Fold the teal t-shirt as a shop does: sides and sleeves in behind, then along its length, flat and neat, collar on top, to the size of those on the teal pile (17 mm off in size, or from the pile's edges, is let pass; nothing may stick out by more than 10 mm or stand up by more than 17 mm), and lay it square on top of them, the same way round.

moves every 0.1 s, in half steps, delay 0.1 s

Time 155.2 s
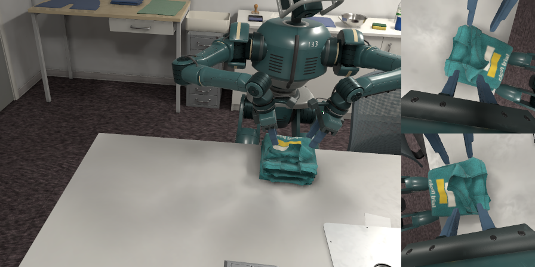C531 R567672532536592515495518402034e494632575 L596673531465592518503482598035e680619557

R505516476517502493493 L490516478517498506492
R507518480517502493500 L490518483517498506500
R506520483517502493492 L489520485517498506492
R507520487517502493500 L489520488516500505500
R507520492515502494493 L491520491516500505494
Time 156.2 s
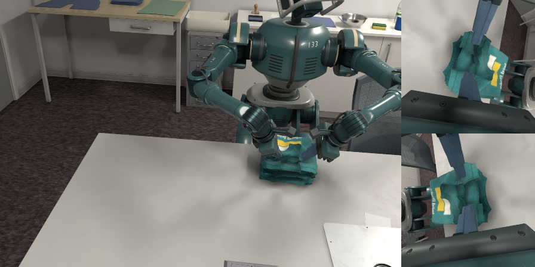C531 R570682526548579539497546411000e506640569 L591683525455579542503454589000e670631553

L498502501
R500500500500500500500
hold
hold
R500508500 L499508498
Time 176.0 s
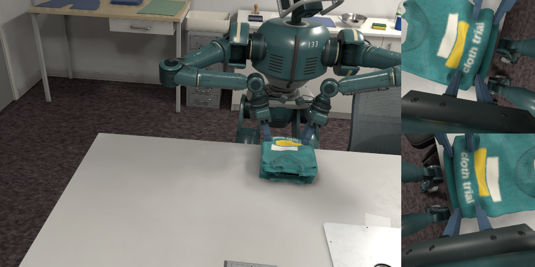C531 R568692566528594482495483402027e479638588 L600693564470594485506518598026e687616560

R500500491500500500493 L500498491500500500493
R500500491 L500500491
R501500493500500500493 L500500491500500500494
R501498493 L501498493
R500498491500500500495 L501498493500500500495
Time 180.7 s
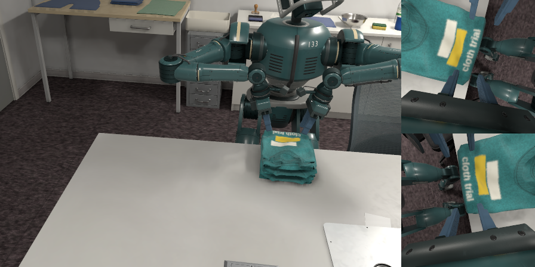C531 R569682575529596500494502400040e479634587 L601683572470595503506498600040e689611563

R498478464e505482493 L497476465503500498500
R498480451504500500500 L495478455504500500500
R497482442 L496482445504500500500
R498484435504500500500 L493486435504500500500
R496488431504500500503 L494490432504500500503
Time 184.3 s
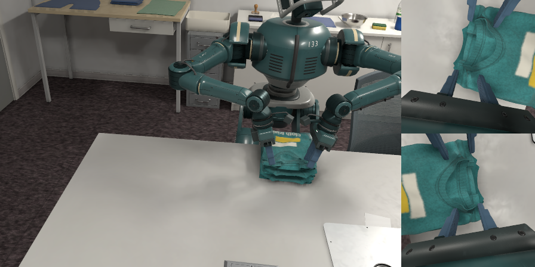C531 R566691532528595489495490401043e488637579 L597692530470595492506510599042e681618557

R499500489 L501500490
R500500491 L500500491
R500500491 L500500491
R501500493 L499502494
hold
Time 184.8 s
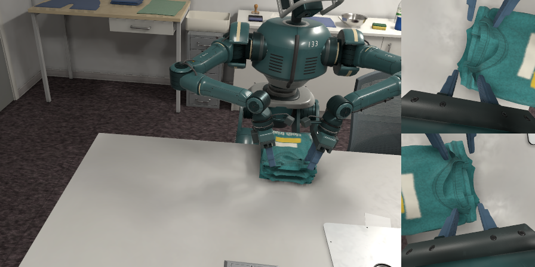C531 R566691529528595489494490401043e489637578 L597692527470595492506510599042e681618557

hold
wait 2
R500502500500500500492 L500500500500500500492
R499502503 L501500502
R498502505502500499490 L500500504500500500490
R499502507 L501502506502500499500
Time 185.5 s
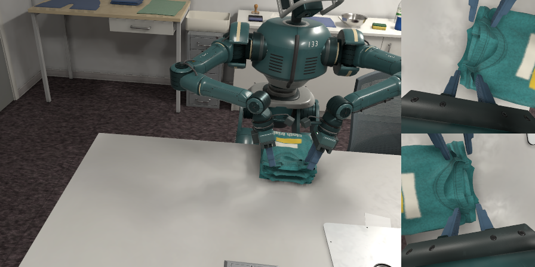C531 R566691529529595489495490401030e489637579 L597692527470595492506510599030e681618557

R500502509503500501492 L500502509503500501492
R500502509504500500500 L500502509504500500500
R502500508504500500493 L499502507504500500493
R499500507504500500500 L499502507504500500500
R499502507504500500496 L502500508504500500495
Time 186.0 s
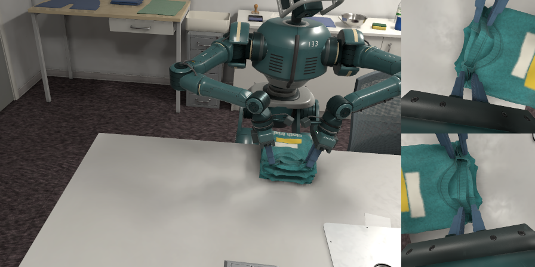C531 R566692531529595492494493400013e489637579 L597692529471595495506507600013e681619557

R499502507504500500500 L502500508504500500500
R499502507504500500495 L499502507504500500500
R501500506504500500500 L500502504504500500500
R500500504504500500500 L500500504504500500500
R501500502504500500500 L499500503504500500500
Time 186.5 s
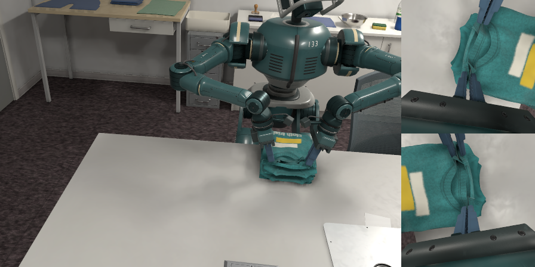C531 R566692533529596496494497400002e489637579 L597692531471596499506503600008e681619557

R501500502505500502500 L500498500504500500500
R500498500504500500500 L500496500504500500500
R500496500 L500494500
R500494500503500501500 L500494500502500499495
R501490497503500501500 L499492498502500499500
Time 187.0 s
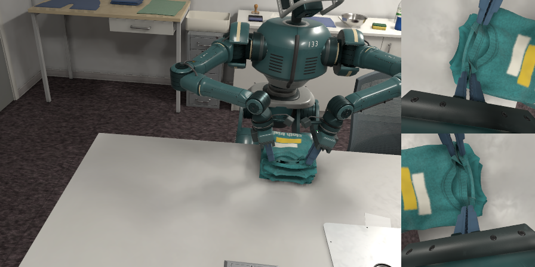C531 R566691533529596499494500400002e490637578 L597691531471596503506499600007e681619557

R500490496502500499500 L500492496503500501500
R499492494504500500500 L499492494504500500500
R498492492 L501492493
R500494491 L500494491503500501500
R500496491502500499500 L499494489503500501500
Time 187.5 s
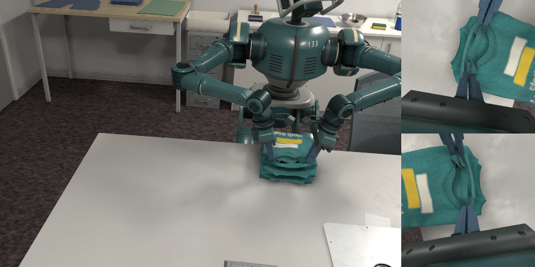C531 R566689532529596502494503400002e491636577 L597689530471596505506496600005e680619557

R500496488504500500500 L499498489503500498500
R499498487 L499498489503500498500
R499498487503500501500 L500498488
R499500489 L500500488503500501500
R500500491502500499500 L499502489
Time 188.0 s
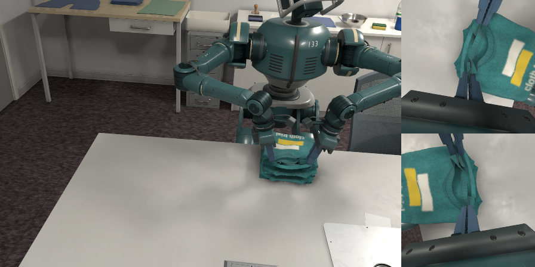C531 R566688529529596504494506400002e493636575 L597688527471596508506494600005e678620556

hold
hold
R500500500
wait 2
L501500502
L502500503
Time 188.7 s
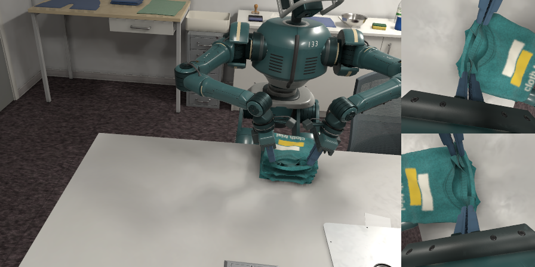C531 R566688528530595505495507400002e494636575 L597689526471595508506493600005e678620556

L501500506497500499500
L502502508
L502502508498500501500
L501502506498500501500
L501502506497500499500
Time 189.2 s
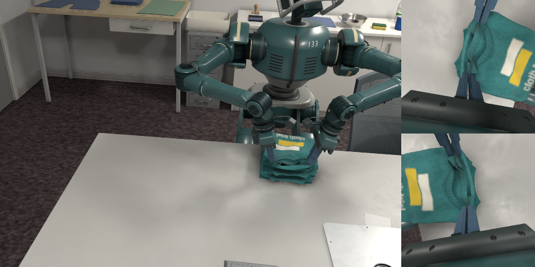C531 R566688528530595505495507400002e494636575 L597689528471595507506495600005e679620556

L500500504497500499513
L501500497
L500502488500500500525
L498502485
L498500485500500500519
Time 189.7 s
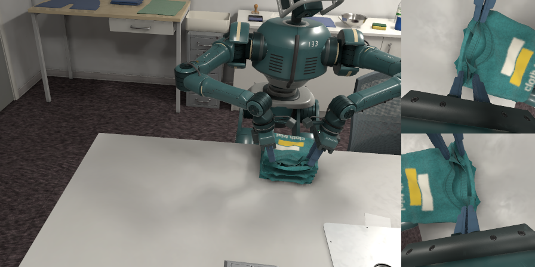C531 R566688528530595505495507400002e494636575 L597689527471596505506496600030e679620556

L498500485
L499500487
L500500491
hold
hold
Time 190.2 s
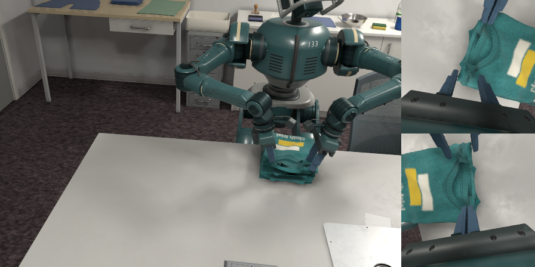C531 R566688528530595505495507400002e494636575 L597689523471596505506496600044e678620556

hold
L499490503498500501500
L501480506
L503476514496500500500
L504476523493500499500
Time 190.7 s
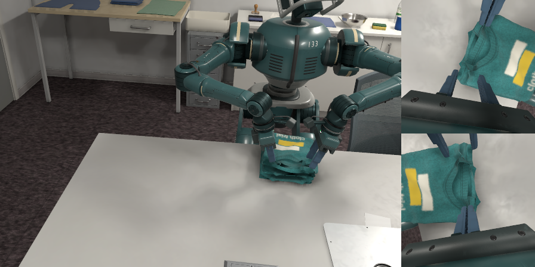C531 R566688528530595505495507400002e494636575 L597686525471596503506498600044e679618556

L503476535493500499500e519472513
L504476548494500501500
R500500500 L507480562494500501500
L509484573494500501500
L511490581493500499500
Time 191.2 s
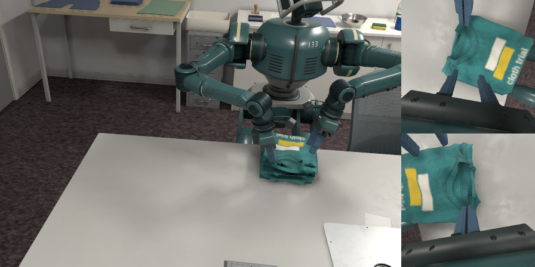C531 R566688528530595505495507400002e494636575 L599680540470595497506505600044e686612561

L510494584493500499500
L509500582494500501500e518482515
L509504577494500501500
L509508566493500499500
L507510553495500498500
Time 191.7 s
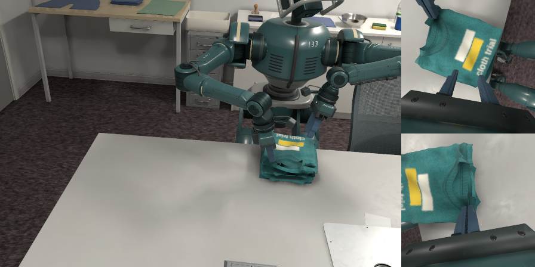C531 R566688528530595505495507400002e494636575 L602680561470595489505513599044e691608565

L504512539496500500500
L502512529496502500497
L503512517496502500500
L500512509
L499518503
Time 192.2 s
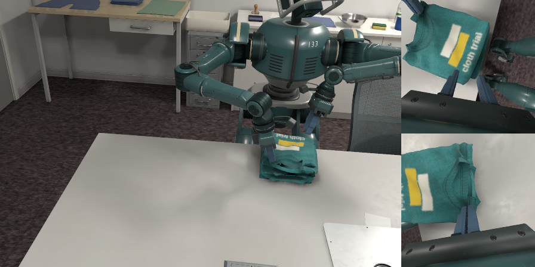C531 R566688528530595505495507400002e494636575 L602683568470594486506517598041e690609564

L500524500
L502530499e494512494
L500532500
L500530500
L499526498498500501497
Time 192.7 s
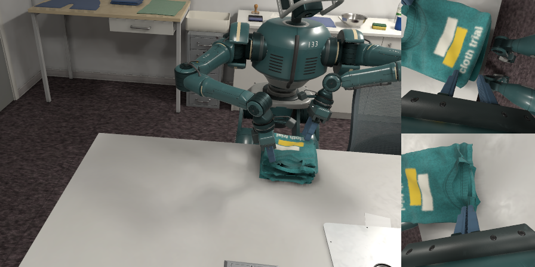C531 R566688528530595505495507400002e494636575 L602691568470594486506517598041e688613562

L499516494
L500506491500498500494
L499500487
L500498484500500500493
L500498484
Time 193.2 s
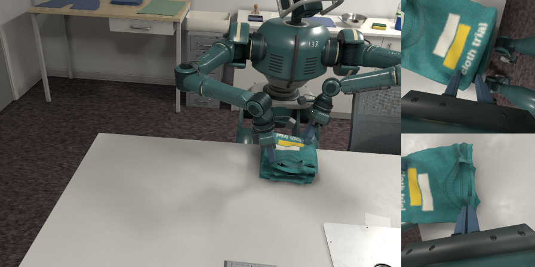C531 R566688528530595505495507400002e494636575 L602693565470594485506517598025e689615562

L500498488500500500492
L499498489
L500498491500500500494
L499500494
L499500494
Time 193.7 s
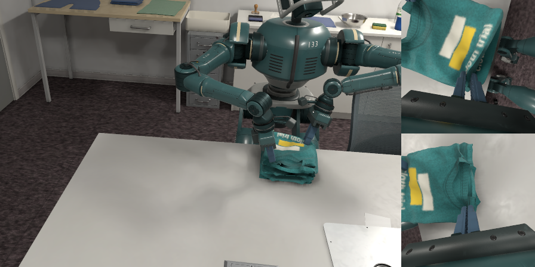C531 R566688528530595505495507400002e494636575 L602692563469594485506517598012e689614562

L500498496
hold
L499498503
L498500505502500499500
L497500506
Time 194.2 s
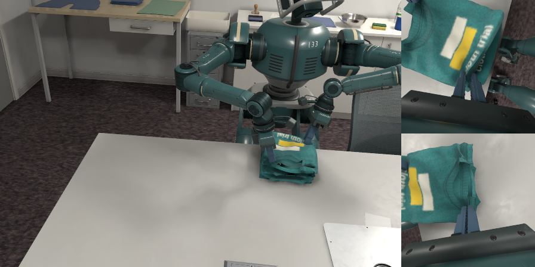C531 R566688528530595505495507400002e494636575 L602692563470594486506517598011e689614562

L495498507
L496498509502500499500
L496498509
L494498510503500501500
L494498510
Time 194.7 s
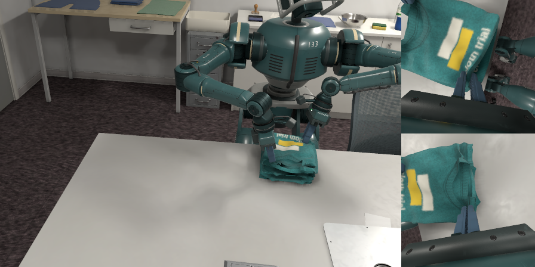C531 R566688528530595505495507400002e494636575 L601691565470595487506515599011e687614561

L496498509e492492498
L496498509502500499500
L497500506
L498500505
hold
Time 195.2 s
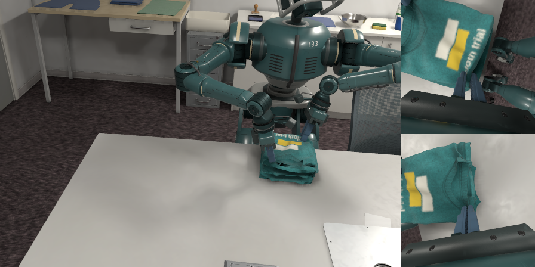C531 R566688528530595505495507400002e494636575 L600691567470595488506514599011e686613560

hold
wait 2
L498500501503500501500
R501500497498500501500 L499500503
R501502497 L500500504503500501500
R501502497 L500502504504500500500
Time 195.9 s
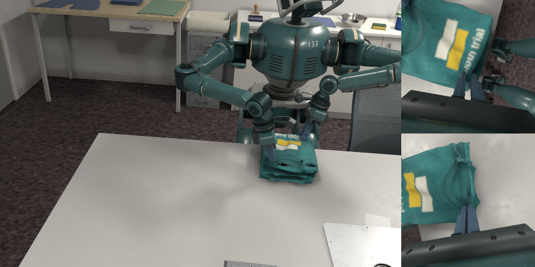C531 R566688528529595504495506400002e494636575 L600691568470595489506513599011e686613560

R499502498497500499500 L500502504
R498502497497500499514 L500500504504500500511
R498500492497500499500 L499500507508500498500
R501500486496500500524 L499500507511500499520
R500500484 L500498509507500501500
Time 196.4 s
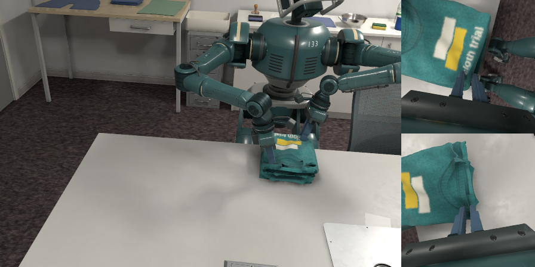C531 R565688526530595502495504400019e494636575 L599691569471596495506507600026e686613560

R498498485500500500518 L501494511503500501510
R498494485 L501488511
R499490487 L500482509
R501488493 L500482504
R502486499 L498482501503500501500
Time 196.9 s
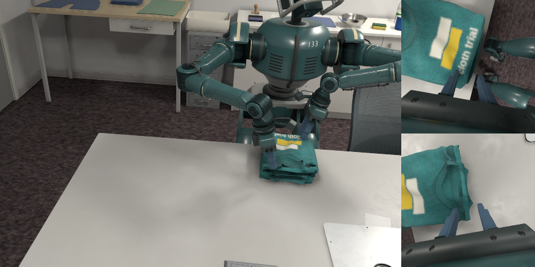C531 R565687522530595502495504400042e496635574 L600688572471596497506505600040e687612561

R501484502501500497500 L498480497504500503500
R500482504501500497490 L499478489504500503490
R499482507501500497500 L499478482504500503500
R500482509501500497491 L498478476505500504489
R501482513503500496500 L498480467506500503500
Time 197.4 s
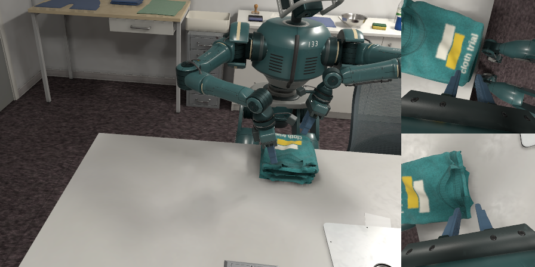C531 R566682523532595502495504400028e495634574 L599682569468595500506502600027e690610563

R502482515503500496497 L497482458506500503497e507496505
R502486520501500497500 L498484448
R501488522501500497496 L498486439504500503497
R500490525503500496500 L496492436506500503500
R501492527503502496497 L496494431505500504497
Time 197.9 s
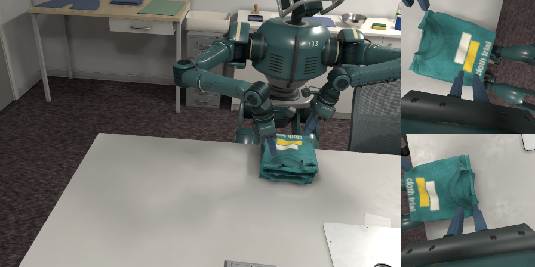C531 R566678528534594503495505400021e491633577 L599678555466594505506497600021e690612563

R501496527503502496500 L496498431504500503500
R500496525501500497496 L497500433504500503496
R501498522501498497500 L497502437504500503500
R502500520501500497500 L498500448
R500500512 L499500469
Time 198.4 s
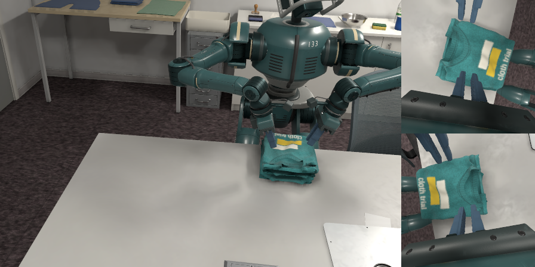C531 R566677535537593504495507400014e487634580 L598678537463593509506493600014e687616560

L500500491500500500500
L499500498
hold
R500500504500500500503 L500502504500500500503
R502500529 L502500529e508490507
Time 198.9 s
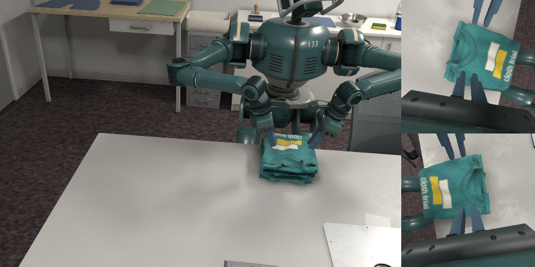C531 R566677536538593504494507400014e487634580 L597678535463593509506493600014e686616560

R505498557499500503500 L504498553497500499503e517480514
R505498575e477488520 L506496572496500497500
R506498584497498504505 L508500580498500497500
R505500587 L507502581498500497500
R506502584497500504503 L506502579496500497505
